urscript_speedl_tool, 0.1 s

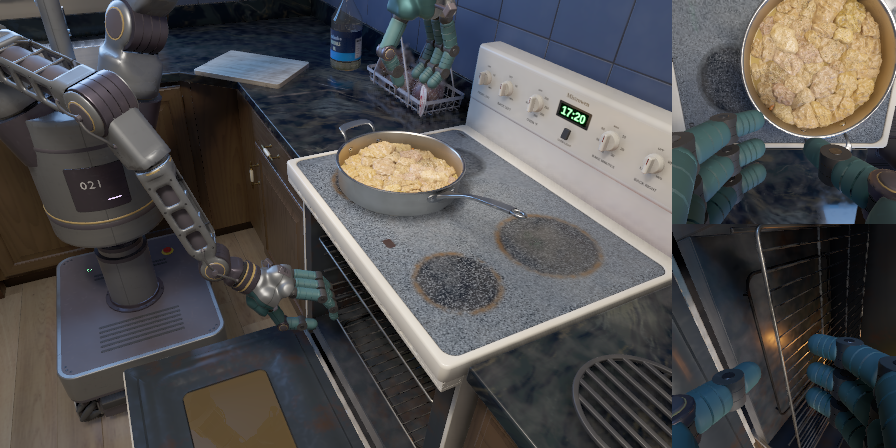R -30 1039 981, 75 65 12, 64 -76 13, 55, tips 0 -43 231, 37 41 234, 0 40 234, -37 41 234. L 196 418 1193, 0 100 0, -91 0 -42, 46, tips 0 39 232, 37 -35 235, 0 -35 235, -37 -35 235. Camera 1270, 1 59 81, 100 -2 0

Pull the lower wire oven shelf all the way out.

speedl(in_tool([0.002, 0.001, 0.001, 0.00, 0.00, 0.00]), a=5) # right
rq_move(184) # right
set_thumb([0.000, 0.000, 0.000]) # right
set_index([0.000, 0.000, 0.000]) # right
set_middle([0.000, 0.000, 0.000]) # right
set_ring([0.000, 0.000, 0.000]) # right
speedl(in_tool([-0.002, -0.001, 0.000, 0.00, 0.00, 0.00]), a=5) # left
rq_move(197) # left
set_thumb([0.000, 0.000, 0.000]) # left
set_index([0.000, 0.000, 0.000]) # left
set_middle([0.000, 0.000, 0.000]) # left
set_ring([0.000, 0.000, 0.000]) # left
